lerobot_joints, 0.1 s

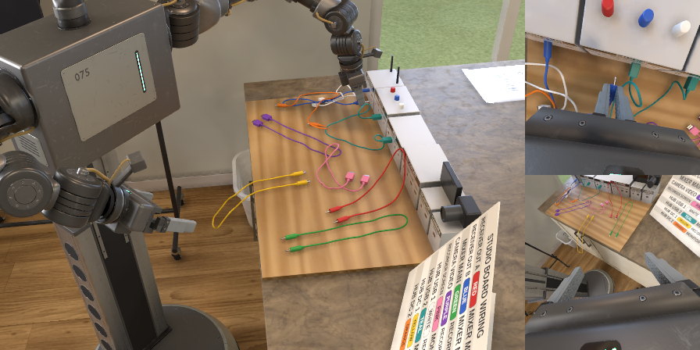R joints -50 130 43 130 -14 18 88, 432 -145 357, 4 75 -66, 100 -6 0, 110. L joints 76 97 -105 86 -49 -5 -57, 300 757 99, 18 18 -97, 69 -73 -1, 11. Torso joints 914. Base. Camera 1078 -603 1028, -52 59 -62, 77 63 -6
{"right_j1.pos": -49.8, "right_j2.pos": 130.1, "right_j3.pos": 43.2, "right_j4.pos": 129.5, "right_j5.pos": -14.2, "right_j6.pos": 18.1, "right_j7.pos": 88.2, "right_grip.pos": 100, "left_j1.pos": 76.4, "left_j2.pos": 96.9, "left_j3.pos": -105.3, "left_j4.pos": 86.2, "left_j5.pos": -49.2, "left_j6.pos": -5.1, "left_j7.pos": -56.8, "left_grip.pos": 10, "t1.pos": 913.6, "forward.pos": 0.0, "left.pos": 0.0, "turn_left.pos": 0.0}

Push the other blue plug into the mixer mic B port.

{"right_j1.pos": -49.8, "right_j2.pos": 130.0, "right_j3.pos": 43.2, "right_j4.pos": 129.6, "right_j5.pos": -14.2, "right_j6.pos": 18.1, "right_j7.pos": 88.1, "right_grip.pos": 100, "left_j1.pos": 74.3, "left_j2.pos": 93.8, "left_j3.pos": -107.9, "left_j4.pos": 82.3, "left_j5.pos": -44.6, "left_j6.pos": -3.2, "left_j7.pos": -56.4, "left_grip.pos": 7, "t1.pos": 913.7, "forward.pos": 0.0, "left.pos": 0.0, "turn_left.pos": 0.0}
